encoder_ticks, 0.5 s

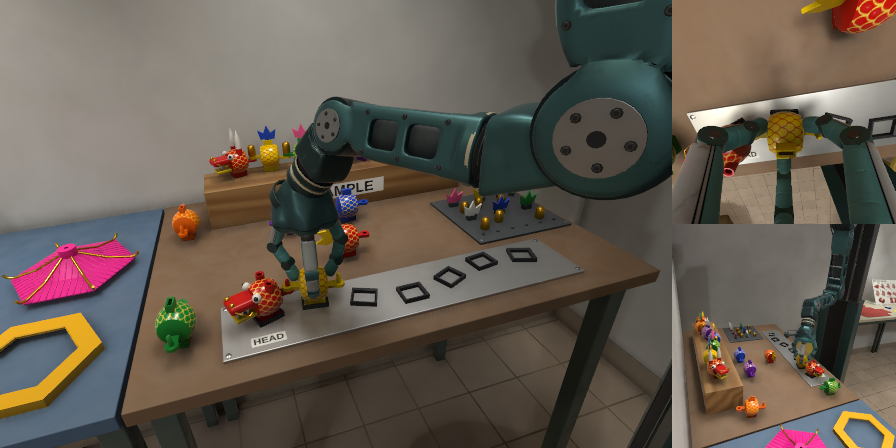R joints -1 -16 104 17 -53 153, 347 31 837, -1 -1 -100, -92 -39 1, 46, tips 0 -30 153, 28 16 153, -27 16 152. Torso joints 812. Base. Camera -40 331 1187, 65 -60 -47, -70 -72 -5
2031,1871,3237,2240,1449,3783,46,0,-30,153,28,16,153,-27,16,152,812,0,0,2048

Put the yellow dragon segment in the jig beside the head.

2032,1871,3234,2241,1451,3782,61,0,-39,153,35,20,153,-34,20,152,811,0,0,2048
